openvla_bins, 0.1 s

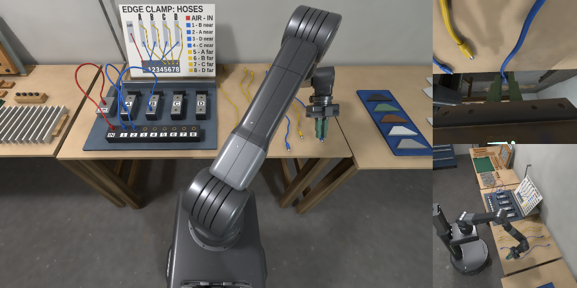R 422 -37 810, 6 98 20, 100 -7 6, 12. Base. Head 0 55. Camera 1514, 0 -57 -82

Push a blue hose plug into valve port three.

110 124 123 137 120 127 1 128 128 128 128 128
